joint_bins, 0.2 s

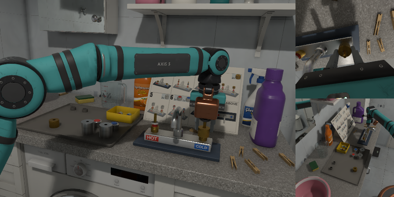R joints 40 21 69 0 90 132, 679 -518 92, 0 0 -100, 14 -99 0, 39. Camera -70 -622 381, 89 38 -26, 40 -91 4

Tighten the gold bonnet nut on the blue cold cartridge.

128 128 128 128 128 47 125
